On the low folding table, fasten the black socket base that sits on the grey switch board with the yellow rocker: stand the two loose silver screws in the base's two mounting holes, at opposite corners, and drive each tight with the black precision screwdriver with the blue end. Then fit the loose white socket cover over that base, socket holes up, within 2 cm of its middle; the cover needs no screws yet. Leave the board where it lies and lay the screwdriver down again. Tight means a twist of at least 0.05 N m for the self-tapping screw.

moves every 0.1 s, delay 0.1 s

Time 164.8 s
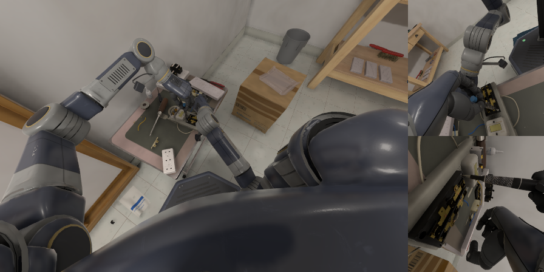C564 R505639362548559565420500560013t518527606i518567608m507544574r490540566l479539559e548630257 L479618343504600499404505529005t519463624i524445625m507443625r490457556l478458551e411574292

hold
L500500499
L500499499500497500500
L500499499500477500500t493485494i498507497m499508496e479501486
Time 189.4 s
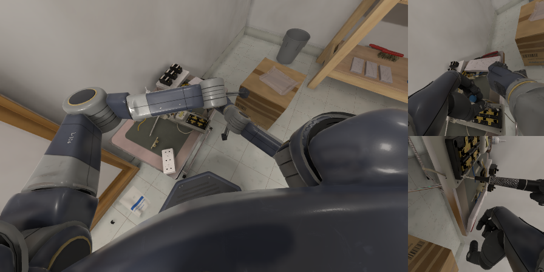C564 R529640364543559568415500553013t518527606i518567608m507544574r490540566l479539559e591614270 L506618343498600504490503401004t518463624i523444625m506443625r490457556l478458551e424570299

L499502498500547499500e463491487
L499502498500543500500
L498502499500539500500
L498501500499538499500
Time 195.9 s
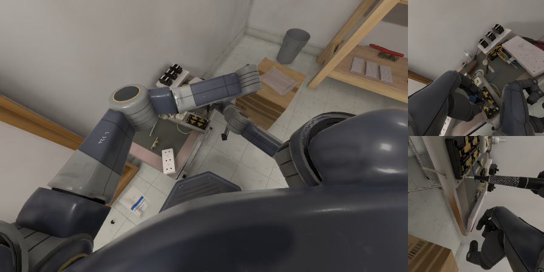C564 R529640364543559568415500553013t518527606i518567608m507544574r490540566l479539559e591615270 L506618342496600500585504447005t515464624i524445625m506442625r490457556l478458551e458569303

hold
Lt500490497i498505499
L500501499500503500500t500488496m500508497
L500501499500523500500t501486496i498506498
L499501500500543500500m500509497e458495504
L498501499500552499500t501486495
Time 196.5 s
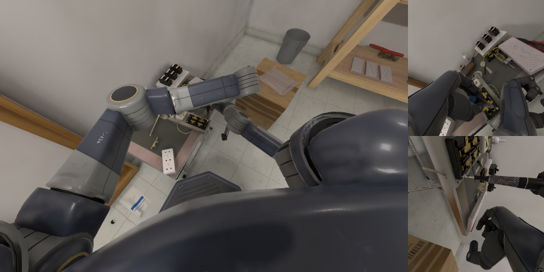C564 R529640364543559568415500553013t518527606i518567608m507544574r490540566l479539559e591615270 L506618343496600501570504429005t516463624i523445625m506442625r490457556l478458551e448568304

L498502498499555500500i499507498m500508497e443494497
L498502498500555500500
L499502498500554500500t498486495i498508497e444498487
L499502499500551500500
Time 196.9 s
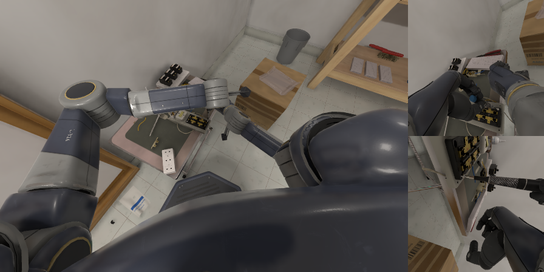C564 R529640364543559568415500553013t518527606i518567608m507544574r490540566l479539559e591614270 L506618343498600504496504400005t518463624i524444626m507443625r490457556l478458551e425566301

L499502499499548499500e461493486
L498502499499544499500
L497502500500539499500e481498491
L499502500500536499500t497486495
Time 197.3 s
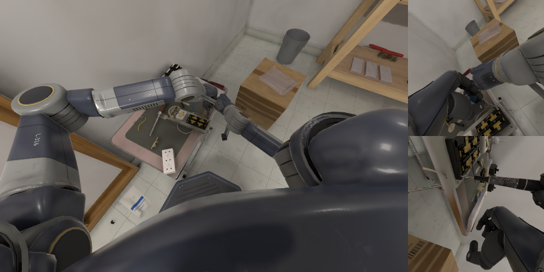C564 R529640364543559568415500553013t518527606i518567608m507544574r490540566l479539559e592614270 L506618343500600503433503425005t517463624i524444625m507443625r490457556l478458551e412563296

L499502500500535500500
L499502500500536500500
L499502500500537499500
L500501500500540499500
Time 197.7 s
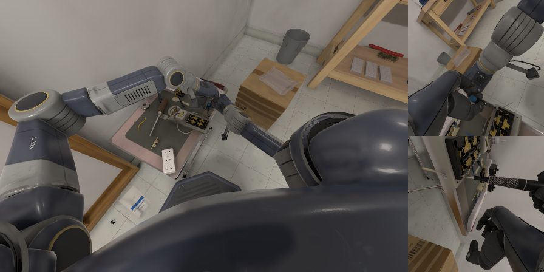C564 R529640364543559568415500553013t518527606i518567608m507544574r490540566l479539559e592614270 L505618343502600503405503470005t517463624i524444625m507443625r490457556l478458551e414569296

L499502500500545500500
L500501499500541500500t496486495
L500501498500523499500
hold
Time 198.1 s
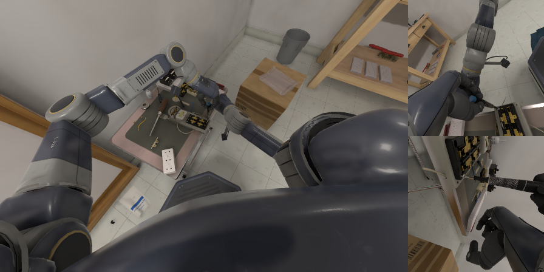C564 R529640364543559568415500553013t518527606i518567608m507544574r490540566l479539559e591614270 L506618343504600501404504527005t516463624i524445625m507442625r490457556l478458551e425572299

L499501499
L500501499500501501500
hold
hold
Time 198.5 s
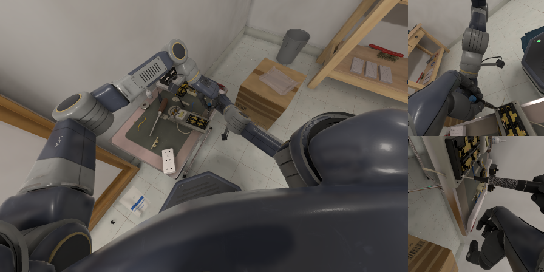C564 R529640364543559568415500553013t518527606i518567608m507544574r490540566l479539559e592614270 L506618343504600501404504529005t516463624i523445625m507442625r490457556l478458551e426572300

L499500499500500500500
L499499500500497500500
L499499500500480500500
L499500499500463501500e468499488
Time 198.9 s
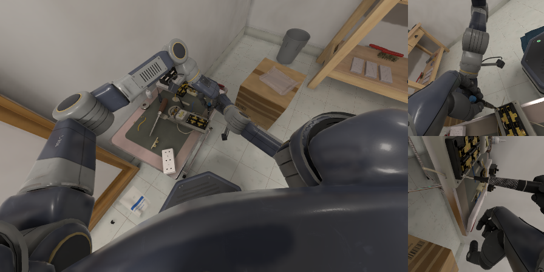C564 R529640364543559568415500553013t518527606i518567608m507544574r490540566l479539559e591614270 L506618343504600501403503524005t515463624i523445625m507442626r490457556l478458551e423572298

L498499499500458500500i499505498
L499499499501460499500e476487492
L500500499500462500500t502486495
L500499498500463500500t503486495m499510495e493487499
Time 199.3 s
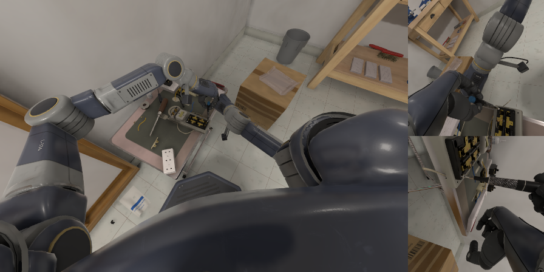C564 R529640364543559568415500553013t518527606i518567608m507544574r490540566l479539559e592614270 L505618343502600503407503464005t512463624i523447625m507441626r490457556l478458551e412567295

L500499498500464500500
L500500499500462499500
L500500500500461500500
L500500500500459500500
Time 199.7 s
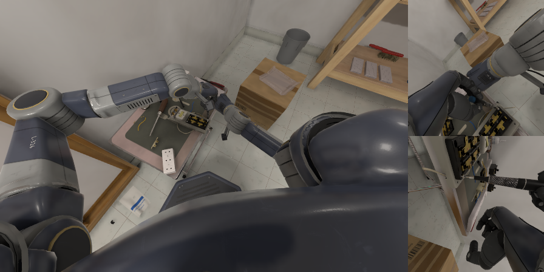C564 R529640364543559568415500553013t518527606i518567608m507544574r490540566l479539559e592614270 L505618343501600504441503420005t512463624i523447625m506441625r490457556l478458551e415565297

L500500500500455500500t504486495m499511495e535500514
L500500499500453501500
L500500500500452501500
L500500500500451501500e551503509
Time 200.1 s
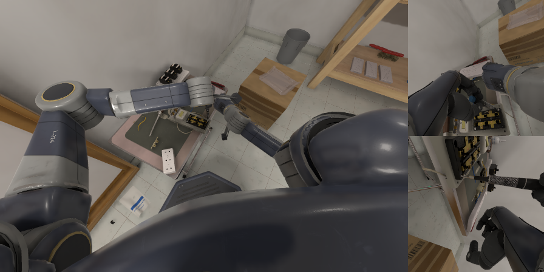C564 R529640364543559568415500553013t518527606i518567608m507544574r490540566l479539559e592614270 L505617343498600503504503400005t514463624i524446625m506441625r490457556l478458551e432566302

L499500499500452501500
L499500498500452501500
L500500498499452500500e547505498
L500500497499463500500
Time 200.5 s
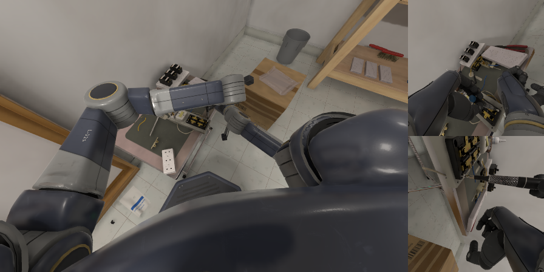C564 R529640364543559568415500553013t518527606i518567608m507544574r490540566l479539559e591615270 L505618343497600502569504428005t515463624i524446625m506442625r490457556l478458551e453568303

L500499498500483501500
L499499498500496501500
L499500499t502491497i499503499m500508497
hold
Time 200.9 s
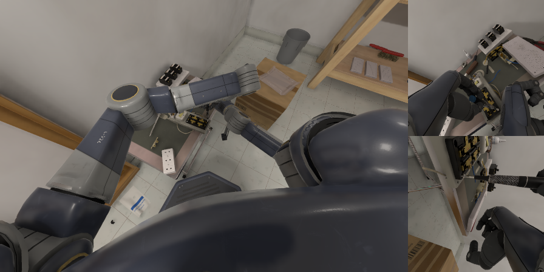C564 R529640364543559568415500553013t518527606i518567608m507544574r490540566l479539559e591615270 L505618343496600500585504447005t515463624i524445625m506442625r490457556l478458551e457568303

hold
L500501499t501490497
L500501500500512500500
L500501500500534500500t501489497i499504499e467497503
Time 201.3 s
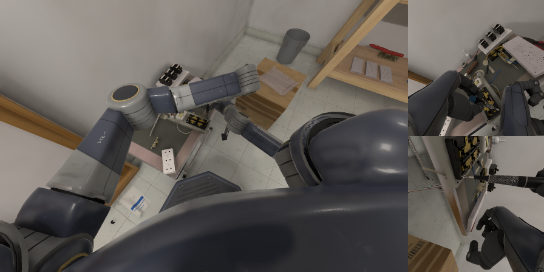C564 R529640364543559568415500553013t518527606i518567608m507544574r490540566l479539559e591614270 L505618343496600501583504445005t515464624i524445625m506442625r490457556l478458551e455568303

L498501499500549500500t501487496i499505498m500508496
L498501498499554500500t500486495i498506498m500508496e444494499
L499502498499555500500t499486495i498508497
L500502498500555500500t498486495e442497489
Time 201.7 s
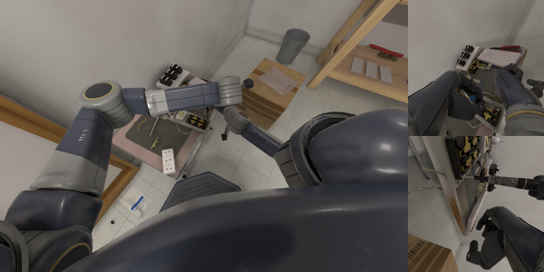C564 R529640364543559568415500553013t518527606i518567608m507544574r490540566l479539559e591615270 L505618343497600503527503404005t518463624i524444625m506443625r490457556l478458551e433566303

L499501498500553499500
L499501498499549499500e458495486
L499502498499546500500e467489488
L499502499500542500500
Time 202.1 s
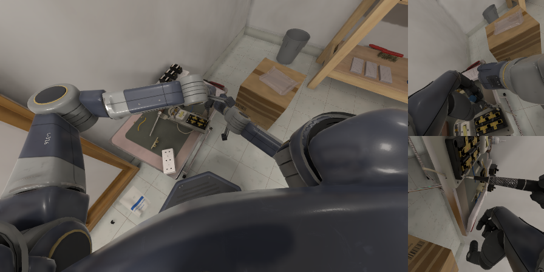C564 R529640364543559568415500553013t518527606i518567608m507544574r490540566l479539559e592615270 L506618343499600503452503412004t518463624i524444625m506443625r490457556l478458551e416562298

L498502499500537499500
L498502500500535499500t497486495
L499501500500536499500
L500501499500536499500e507516501
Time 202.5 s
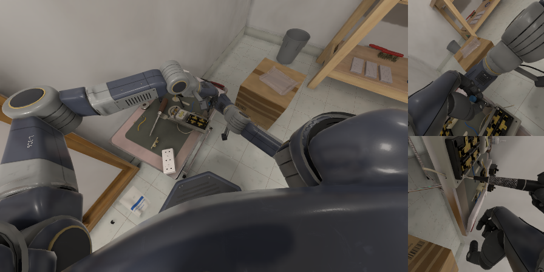C564 R529640364543559568415500553013t518527606i518567608m507544574r490540566l479539559e592614270 L505618343501600503413503451004t517463624i524444625m506443625r490457556l478458551e412566295

L500501499500538499500
L499501499500544500500t496486495
L499501499500547500500
L500501498500532499500
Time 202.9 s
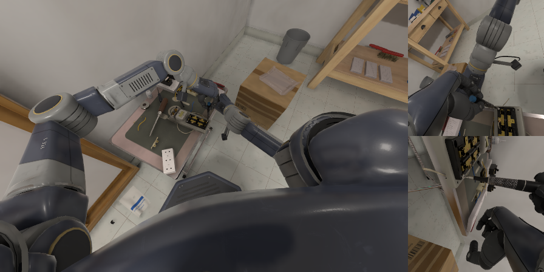C564 R529640364543559568415500553013t518527606i518567608m507544574r490540566l479539559e592614270 L505618343503600502401503510005t517463624i524445625m506443625r490457556l478458551e423571299

L500501498500513499500
hold
hold
L500500499
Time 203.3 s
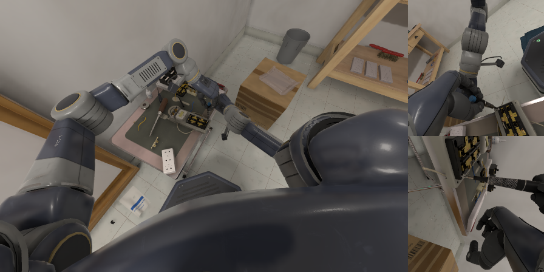C564 R529640364543559568415500553013t518527606i518567608m507544574r490540566l479539559e592614270 L506618343505600501404504529005t517463624i524445625m506443625r490457556l478458551e425571300

L500499499500497501500
L499499499500480501500
L499499500500463500500t496491497i499504499m500506498e468499488
L499499499500458499500t497490497m500507497
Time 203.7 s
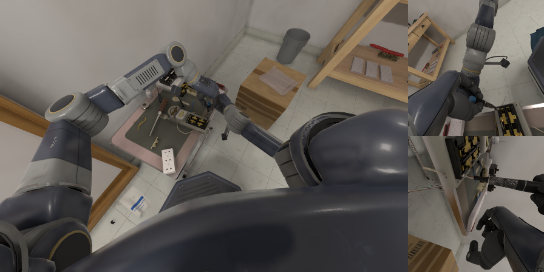C564 R529640364543559568415500553013t518527606i518567608m507544574r490540566l479539559e592614270 L505618343503600502400503500005t514464624i524446625m506441625r490457556l478458551e418571297

L499500498500460500500t499488496m500508496
L500500498500462500500t501486495i499504498m500509496
L500500498500463500500t503485495m499510496e493486499
L500500498500464500500t505485495
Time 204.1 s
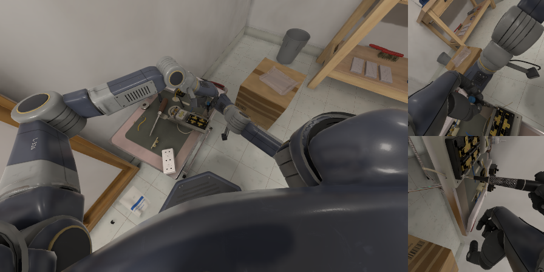C564 R529640364543559568415500553013t518527606i518567608m507544574r490540566l479539559e592614270 L505618343501600503416503445005t511464624i523447624m507441626r490457556l478458551e412565295

L500500499500463500500m499511495
L500500500501461500500
L500500499501458500500
L500500499500455500500e534504513
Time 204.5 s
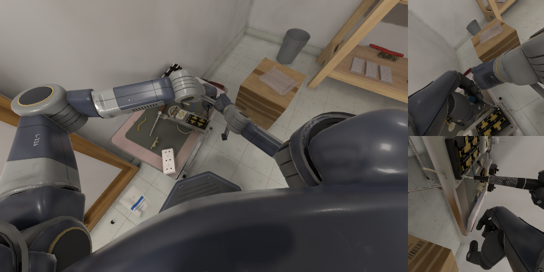C564 R529640364543559568415500553013t518527606i518567608m507544574r490540566l479539559e592614270 L505618343499600504461504408005t512463624i524447624m507441625r490457556l478458551e418564298

L500500499500453500500
L500500500500452500500t505485495e549501513
L500500499500451501500
L500500499499452501500
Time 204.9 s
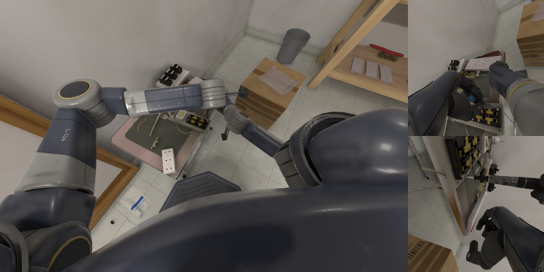C564 R529640364543559568415500553013t518527606i518567608m507544574r490540566l479539559e591614270 L505617343498600503531504405005t514463624i524446625m507441625r490457556l478458551e437565303

L500500498499452500500e549506501
L500500498499452501500
L500500498500463501500
L500500497500483501500
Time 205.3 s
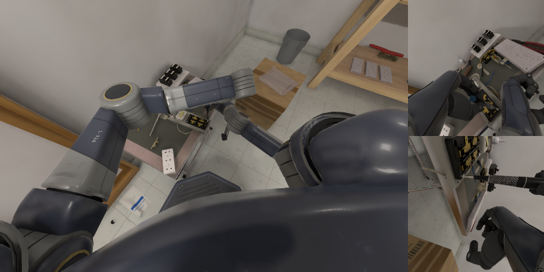C564 R529640364543559568415500553013t518527606i518567608m507544574r490540566l479539559e591615270 L505618343496600501583504444005t515463624i524445625m506442625r490457556l478458551e456568303

L499500498500496500500t502488496m499509496
Lt502490497i499504499m499508497
hold
hold
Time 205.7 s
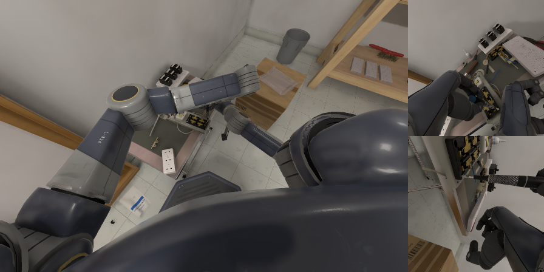C564 R529640364543559568415500553013t518527606i518567608m507544574r490540566l479539559e591615270 L505618342496600500585504447005t515464624i524445625m506442625r490457556l478458551e457568303

L500501500
L500502500500512500500e489496502
L499501499500534500500t502488496m500508496
L498501499500549500500t501486495i498505498m500508496
L498502499499554500500t500485494i498506497m500508496e446494499
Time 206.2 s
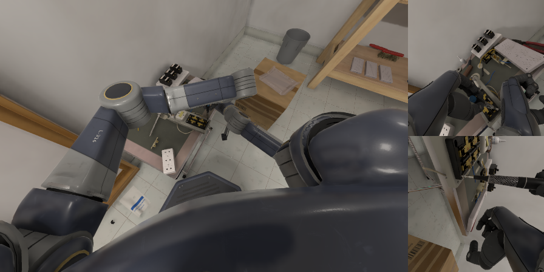C564 R529640364543559568415500553013t518527606i518567608m507544574r490540566l479539559e591615270 L505618343496600502563504422005t517464624i524445625m506443625r490457556l478458551e445567304

L499502498499555500500i498507497
L499502498500555500500t499486495e443497489
L499501498500553500500t498486495
L499501498500549500500e456497485
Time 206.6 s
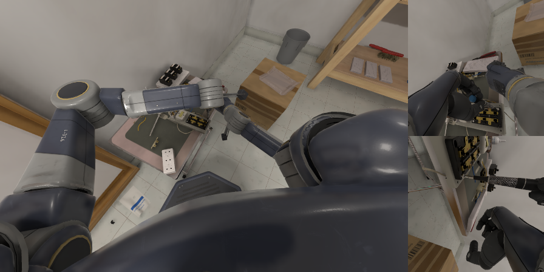C564 R529640364543559568415500553013t518527606i518567608m507544574r490540566l479539559e592614270 L505618343498600504486503401004t518463624i524444625m506443625r490457556l478458551e422565300

L499502499499546499500e468490488
L499502499499542499500
L498501499500537499500
L499501500500535499500
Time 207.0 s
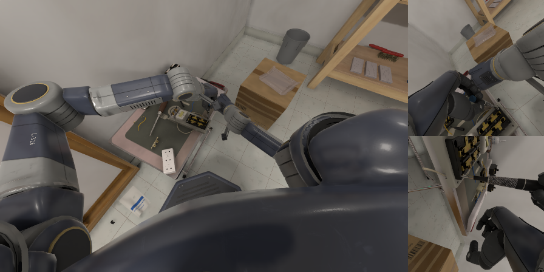C564 R529640364543559568415500553013t518527606i518567608m507544574r490540566l479539559e592614270 L506618343500600503428502430004t518463624i524444625m506443625r490457556l478458551e412562296

L499501500500536499500t497486495e500513498
L499501500500537499500
L500501500500538500500
L501501499500543500500e530527507
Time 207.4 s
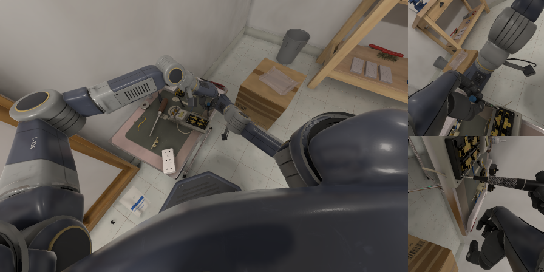C564 R529640364543559568415500553013t518527606i518567608m507544574r490540566l479539559e592615270 L505618343502600502403503477004t517463624i524444625m506443625r490457556l478458551e415569296

L500501499500547499500t496486495
L500501498500532499500
L500501498500513500500
hold
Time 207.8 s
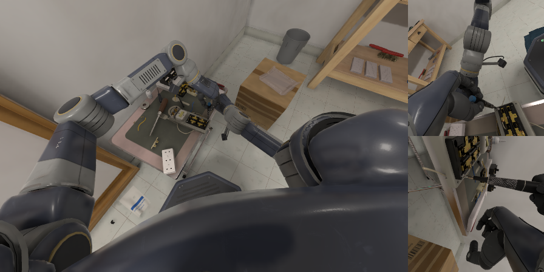C564 R529640364543559568415500553013t518527606i518567608m507544574r490540566l479539559e591615270 L506618343504600501404504529004t517463624i524445625m506443625r490457556l478458551e426573299

L499500499500500500500
hold
L498500499501500499500
L497499497502498499500
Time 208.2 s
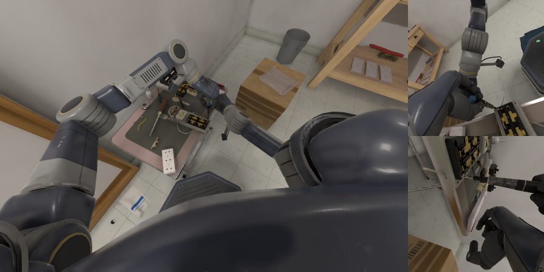C564 R529640364543559568415500553013t518527606i518567608m507544574r490540566l479539559e591614270 L506618343504600501404504529005t517463624i524445625m506443625r490457556l478458551e426574299

L498499497502482499500t495486495
L500500498501464500500e468502487
L500499498500458500500
L501499499500459500500t501486495i499504499
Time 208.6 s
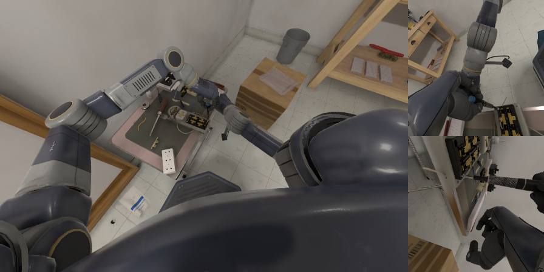C564 R529640364543559568415500553013t518527606i518567608m507544574r490540566l479539559e592614270 L505618342504600504400504494004t512464624i523447624m506441625r490457556l478458551e415574295

L501500499501460499500e488495495
L501500499501461499500
L501500499500462500500t504485495i499503499m500510496
L501500500500460500500
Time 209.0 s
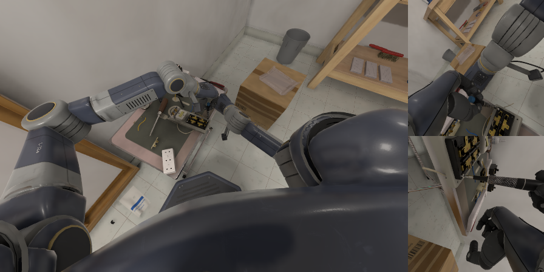C564 R529640364543559568415500553013t518527606i518567608m507544574r490540566l479539559e592614270 L506618342501600506421505439004t511464624i523447625m506441625r490457556l478458551e412571294

L501500500500457500500
L501500500500455500500
L501500501500453500500e541500515
L500500501500452500500t505485495m499511495
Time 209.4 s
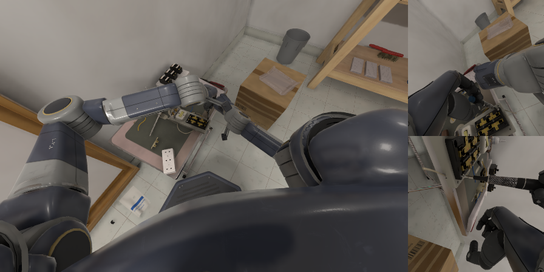C564 R529640364543559568415500553013t518527606i518567608m507544574r490540566l479539559e592615270 L506618343498600506474505404005t512464624i523447625m506441626r490457556l478458551e425572299

L500500501500452501500
L500500500500452501500e552502507
L500500500499452501500
L499500500499452501500e552499500
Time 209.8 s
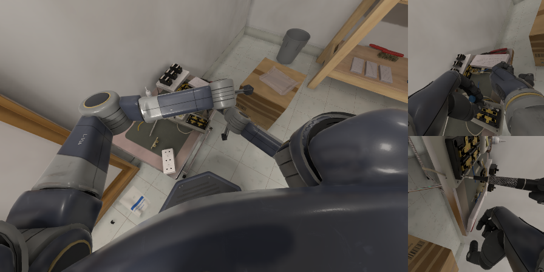C564 R529640364543559568415500553013t518527606i518567608m507544574r490540566l479539559e591615270 L506618343495600503544505410005t513463624i523446625m506441625r490457556l478458551e446573302

L499500499499454501500e548494498
L499500499500469500500
L500500499500488500500t503487496m500509496
Lt503488496
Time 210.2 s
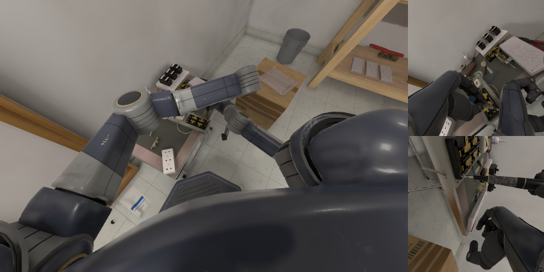C564 R529640364543559568415500553013t518527606i518567608m507544574r490540566l479539559e591615270 L505618344494600499584505447005t514463624i523446625m506442625r490457556l478458551e459572301

Lt503490497i499503499m500508497
hold
hold
L499501499
L499502499500504500500
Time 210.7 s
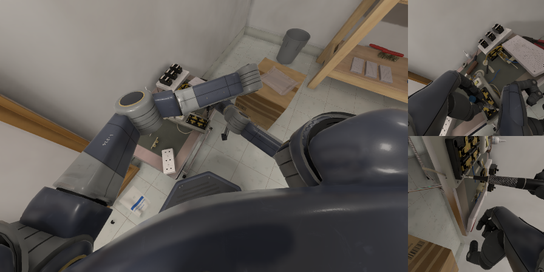C564 R529640364543559568415500553013t518527606i518567608m507544574r490540566l479539559e591615270 L506618343494600499584505447005t514464624i523446625m506442625r490457556l478458551e460572302

L500502499500522500500t503489496e478499503
L500501498500543500500t503487496i499504498m500509496
L499502497500553500500t502486495i499506498e445499502
L499502497500554500500t500485495i498507497
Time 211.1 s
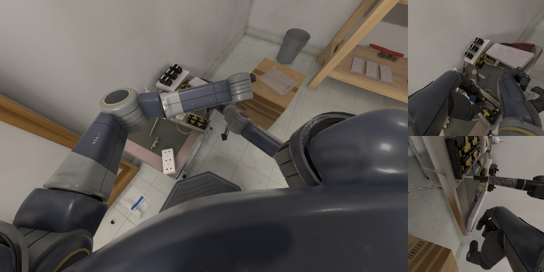C564 R529640364543559568415500553013t518527606i518567608m507544574r490540566l479539559e591615270 L506618344494600503545505411005t518463624i524444625m506443625r490457556l478458551e444571303

L499502496499554500500e442497493
L499502496499555500500t498486495i498508497e442497488
L498502497500554500500e446499484
L498502497500553500500e456493485
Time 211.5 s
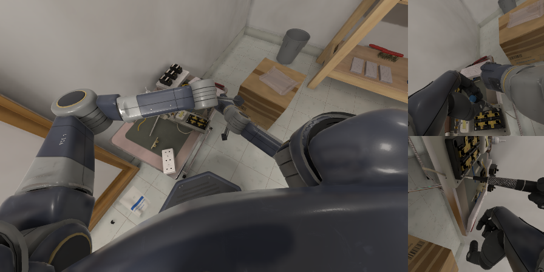C564 R529640364543559569415500553013t518527606i518567608m507544574r490540566l479539559e591615270 L506618343497600506467504406005t518463624i523444625m506443625r490457556l478458551e421570299

L498502497499547499500e467489488
L497502499499540499500t497486495
L497502500500537499500
L497502500500536499500
